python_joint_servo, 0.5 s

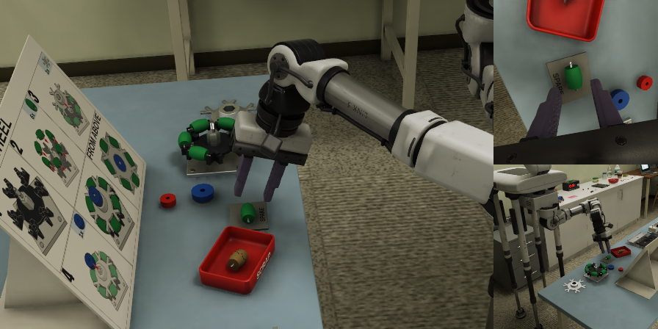R joints -83 94 78 134 94 85 -144, 638 91 57, 32 1 -95, 95 3 32, 36. Torso joints 494. Base. Camera 644 1114 810, 0 -82 -57, -100 4 -6
arm.servo_j([-1.441, 1.638, 1.363, 2.338, 1.642, 1.477, -2.511])
arm.gripper.move(0.036)
torso.move(0.494)
base.move(0.000, 0.000, 0.000)

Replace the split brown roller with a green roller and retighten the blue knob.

arm.servo_j([-1.414, 1.616, 1.439, 2.288, 1.663, 1.468, -2.459])
